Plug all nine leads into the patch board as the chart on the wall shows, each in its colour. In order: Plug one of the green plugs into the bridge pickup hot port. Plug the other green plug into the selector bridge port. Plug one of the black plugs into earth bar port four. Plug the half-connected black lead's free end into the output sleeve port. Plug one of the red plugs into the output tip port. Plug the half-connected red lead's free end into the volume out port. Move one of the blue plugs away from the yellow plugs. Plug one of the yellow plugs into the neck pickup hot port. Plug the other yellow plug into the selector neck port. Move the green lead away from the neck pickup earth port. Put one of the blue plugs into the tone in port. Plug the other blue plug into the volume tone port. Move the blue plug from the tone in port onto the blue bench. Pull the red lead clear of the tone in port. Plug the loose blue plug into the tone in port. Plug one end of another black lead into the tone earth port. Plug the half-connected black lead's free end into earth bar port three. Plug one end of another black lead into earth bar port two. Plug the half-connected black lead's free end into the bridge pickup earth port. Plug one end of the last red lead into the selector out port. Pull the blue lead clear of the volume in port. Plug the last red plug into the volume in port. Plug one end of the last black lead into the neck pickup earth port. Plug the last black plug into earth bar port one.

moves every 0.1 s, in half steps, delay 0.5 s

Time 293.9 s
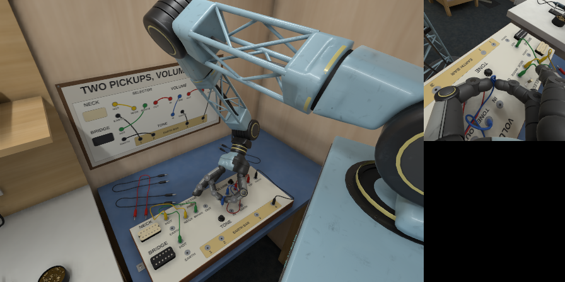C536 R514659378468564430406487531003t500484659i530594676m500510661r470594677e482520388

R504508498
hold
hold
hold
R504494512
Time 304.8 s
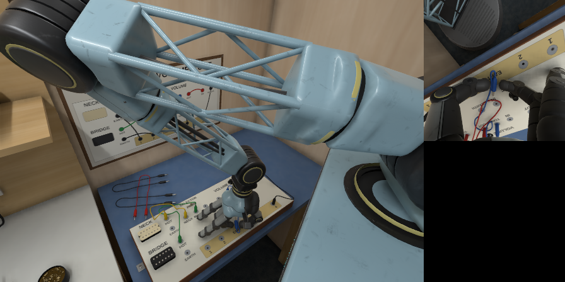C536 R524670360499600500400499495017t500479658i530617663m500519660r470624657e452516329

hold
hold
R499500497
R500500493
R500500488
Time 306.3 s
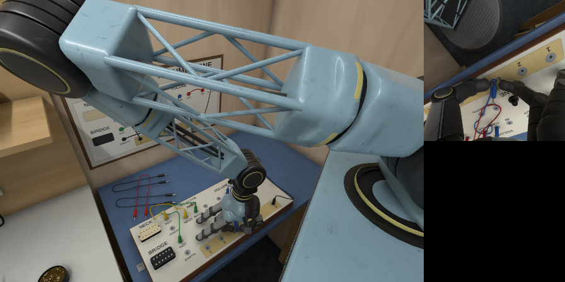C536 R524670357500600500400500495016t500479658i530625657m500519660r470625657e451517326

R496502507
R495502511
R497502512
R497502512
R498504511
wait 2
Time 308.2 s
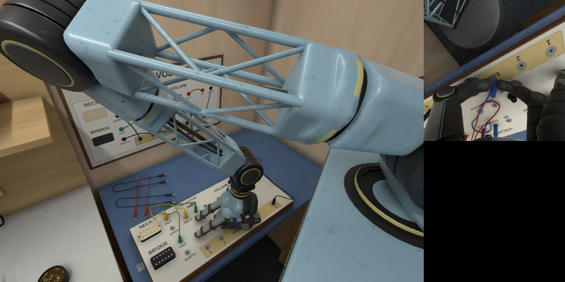C536 R523670359500600500400500495008t500483658i530625657m500514660r470625657e452515328

Rt500503501
Rt500503501
R497506501t500503501
R497502501
R497498501t500503501
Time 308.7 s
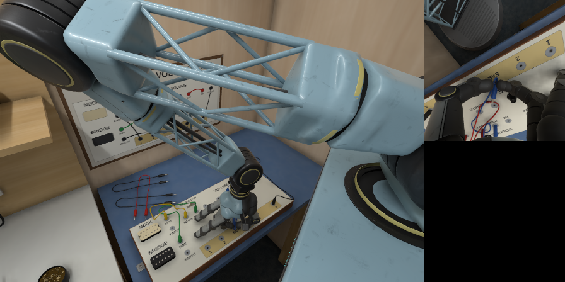C536 R523670359500600500400500495004t500486657i530625657m500514659r470625657e452515328

R499488502t500503501
R500478500t500503500
R500470500t500504500e506466494
R500468500t500502498i500499501m500494497r500499501e507464493
R500478500t500507494i500495504m500484491r500494505e507476497
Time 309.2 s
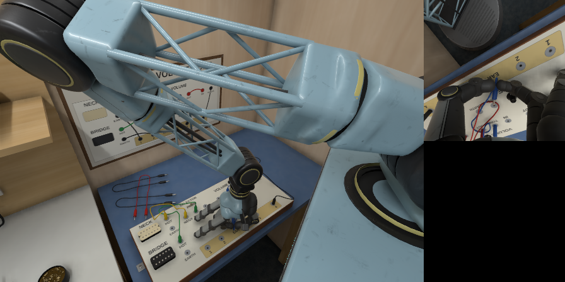C536 R522670359500600500400500495001t500490657i530625657m500514659r470625657e452515328

Rt500507494i500493506r500493506
Rt500507495i500493506m500487493r500492506
Ri500492506m500487493r500492506
R502498501i500492506m500486492r500492506
R505486510t500508495i500492506r500492505
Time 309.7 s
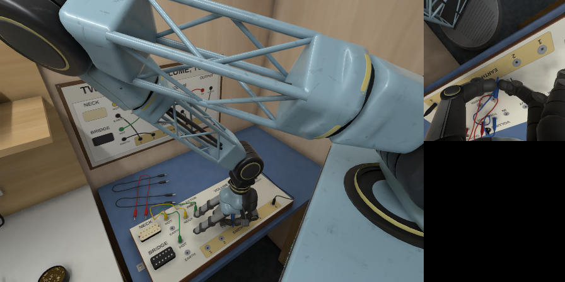C536 R522665359500600500400500495000t500493658i530625657m500516660r470625657e453509327

R510472522i500492505m500485492r500492505
R514456537i500492505m500484491r500492505
R518446547t500509494r500492505e531438541
R523438561t500510493i500494503m500482489r500492504e539430548
R526438575t500512492m500479487r500492504e548430556
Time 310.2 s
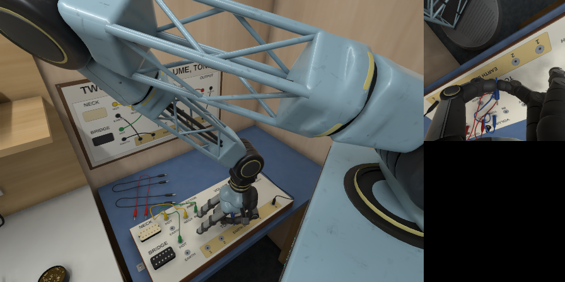C536 R522663360500600500400500495000t500493657i530613667m500513659r470612667e454506328

R529444586t500514491i500496502m500477485r500494503e551436562
R529454593t500515489i500496502m500475483e549450561
R523464599t500516488i500496502m500473481e543466560
R514474603500498500500e534480554
R503482605500492500500i500497501e525494546
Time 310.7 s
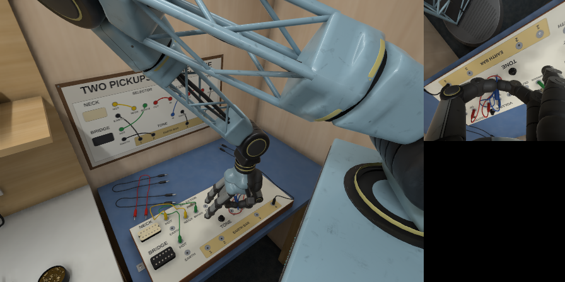C536 R527650371500600500400500495000t500493657i530602673m500513659r470599674e463490339

R493486606501486498500t500515490m500476484e517506537
R479494602501482498500t500512492i500501499m500479487r500502499e508516529
R466504599503480499500t500510493i500504498m500482489r500504498e500526526
R455516592502480501500t500508495i500506497m500485492r500507497e493536522
R444524586502480501500t500506496i500508496m500489494r500508496
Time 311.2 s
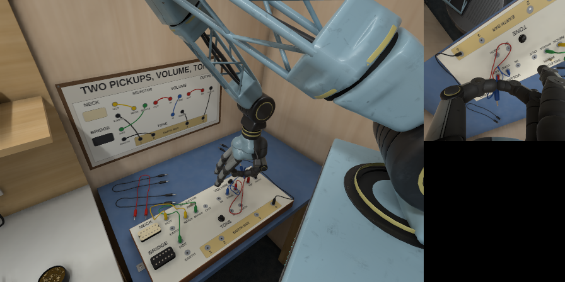C536 R532640397499600499400499494000t500494657i530597676m500512659r470595676e473482354

R436536576500480500500t500504497i500509495m500492496r500509495
R431542570502480501500t500502499i500510494m500496498r500509494
R427550565502480501500i500509494r500510494
R425552564502480501500i500508495r500508495
R427556561502480501500i500506496r500506496
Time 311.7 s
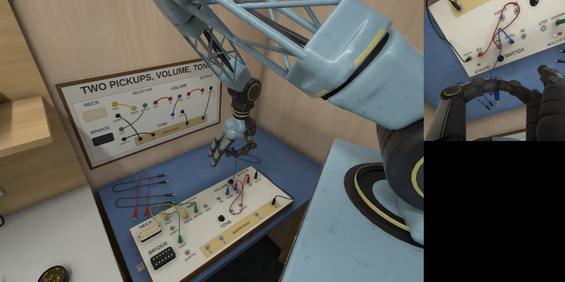C536 R524641422500600499403500477000t500493657i530600674m500512660r470600674e473490361

R429560557503482502500i500504497
R435568551503488502500r500502498
R438572546i500502499r500502499
R448572538
R459566528
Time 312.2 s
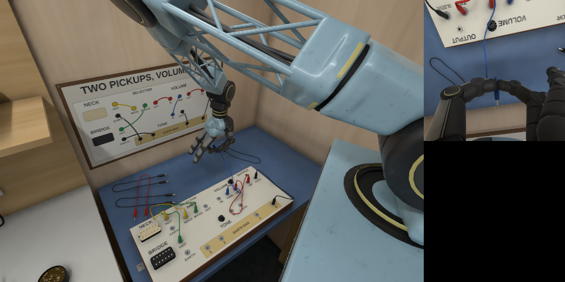C536 R508651439501600499408500461000t500493658i530612666m500513660r470613666e470502365

R470554521t500503498m500494497r500502498
R477538514t500504498
R488520509i500499500m500493496r500502499
Rt500505497i500499501m500492496r500502498
R500500500i500498502
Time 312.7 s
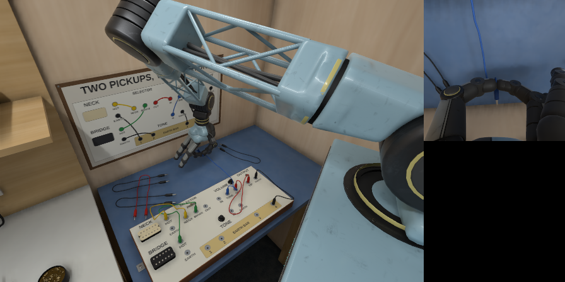C536 R490671453501600499412500453000t500493658i530618663m500513660r470618663e468525371

Ri500497502m500491495r500498501
Rt500506496i500501499m500490494r500495503
R500506500i500502499m500489494r500494504
R500510500t500507496i500498501m500488494r500496503
R500510500i500498501m500488493r500497502
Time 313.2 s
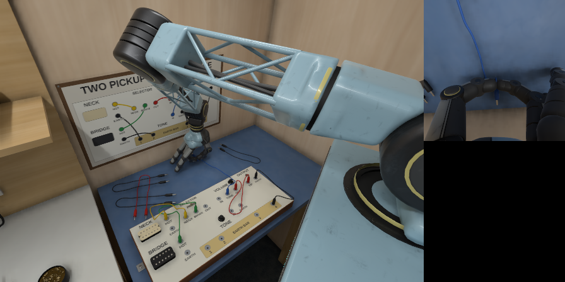C536 R486678455500600500411500453000t500493658i530617664m500513660r470618663e468530372

R500506500t500508495i500500499m500487493r500498502
Ri500503498m500486492r500497502
hold
Rt500509494i500502498m500485491r500496502
R500502500m500484491r500496503
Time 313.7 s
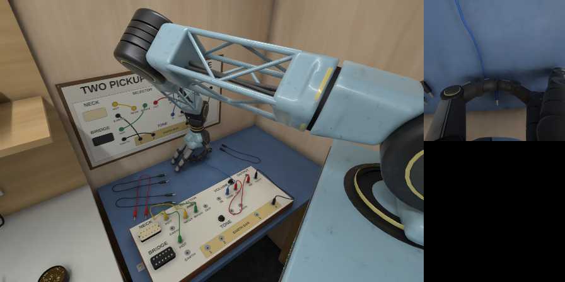C536 R486679455500600500411500453000t500493658i530614666m500512660r470612666e468531372

Ri500501499
R500502500499500497500t500504496i500502498m500490494r500501500
Rt500493499i500506495m500500497r500505496
Rt500486500i500509493m500507500r500506495
Rt500485501m500509501r500506495
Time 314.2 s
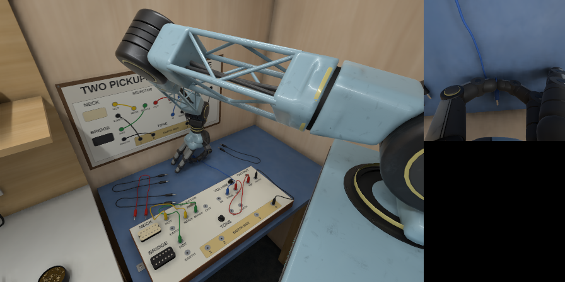C536 R486679455499600500412499453000t500493658i530615665m500512660r470612667e469531373

Rt500488501r500511491
Rt500495501m500503501r500508494
Rt500499500
hold
Rr500499501
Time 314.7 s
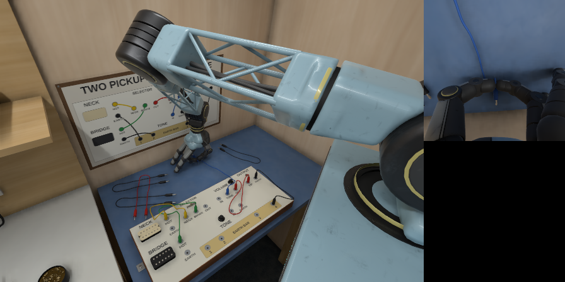C536 R486680455499600500412499453007t500485657i530622659m500515659r470617663e468532373

hold
hold
R500498500
R500496500
R502492501
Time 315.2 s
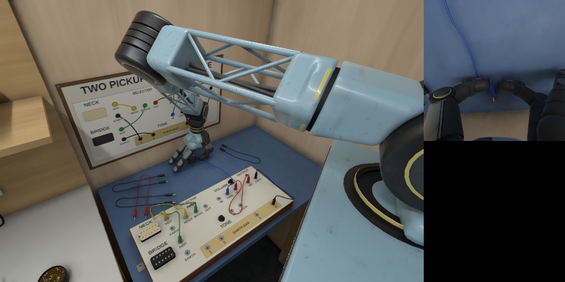C536 R486680455500600500411500453019t500478658i530625657m500520660r470625657e468532373

R500484504
R496474507
R495462508
R495456511
R495458511
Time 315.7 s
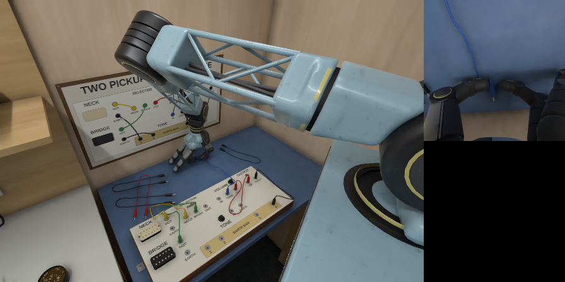C536 R486679455500600500411500453019t500478658i530625657m500520660r470624657e468531372

R494464510
R497478505
hold
hold
hold
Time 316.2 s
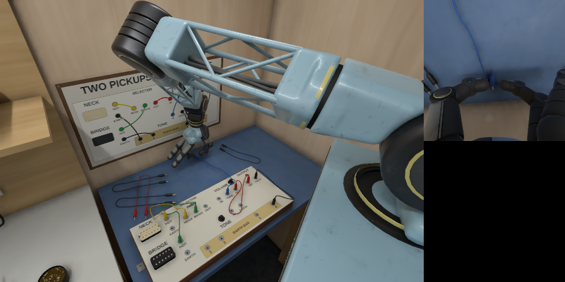C536 R485672457500600500412500453019t500478658i530625657m500520660r470624657e468527372

hold
hold
hold
hold
hold
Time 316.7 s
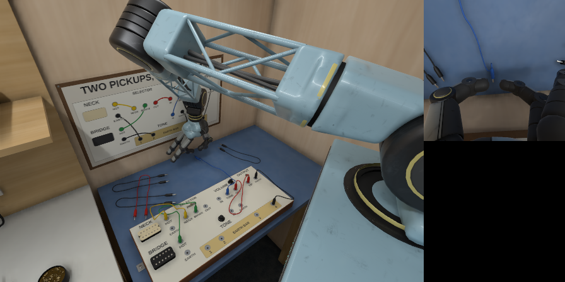C536 R485667458500600500411500453019t500478658i530625657m500520660r470624657e468524371

hold
hold
hold
hold
hold
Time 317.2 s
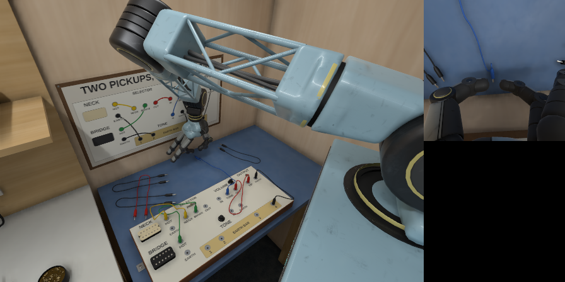C536 R485667458500600500411500453019t500478658i530625657m500520660r470624657e468524371

hold
hold
hold
hold
hold
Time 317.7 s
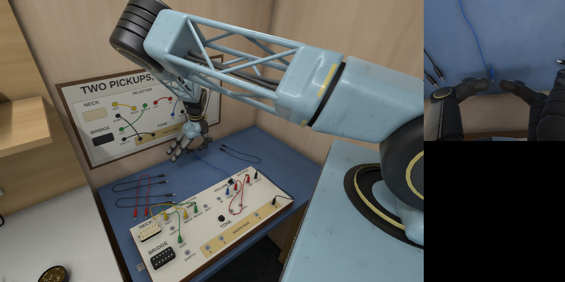C536 R485667458500600500411500453019t500478658i530625657m500520660r470624657e468524371

hold
hold
hold
hold
hold
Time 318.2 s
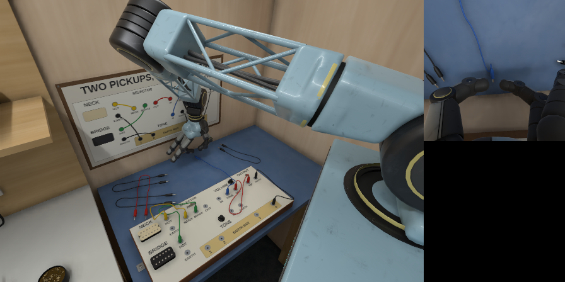C536 R485667458500600500411500453019t500478658i530625657m500520660r470624657e468524371

hold
hold
hold
hold
hold
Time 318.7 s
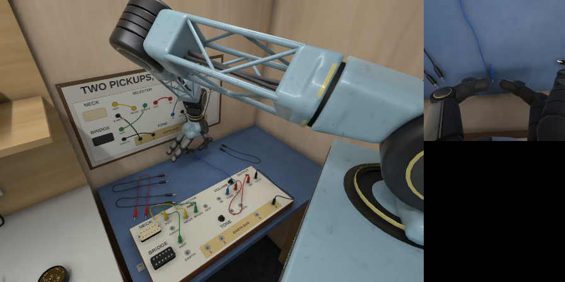C536 R485667458500600500411500453019t500478658i530625657m500520660r470624657e468524371

hold
hold
hold
R525512487500486500500
R548526476500474500500
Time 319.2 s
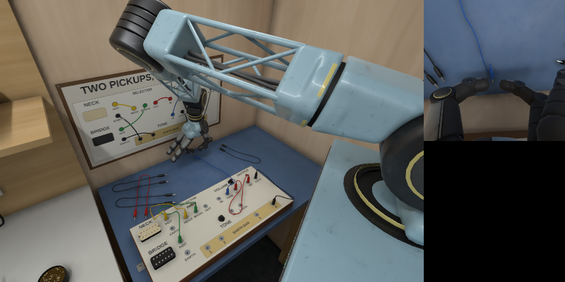C536 R485667458500600500411500453019t500478658i530625657m500520660r470624657e468524371

R558538470500470500500
R549542474502474501500
R535542482500484500500
R521538489500492500500
R508530495
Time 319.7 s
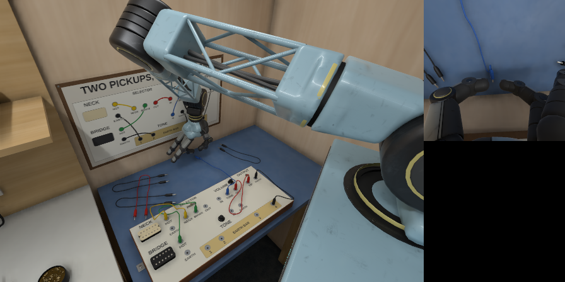C536 R488669457500600500415500448019t500478658i530625657m500520660r470624657e469524372

R501522498
R500512500
hold
R500508500
Rt500500501
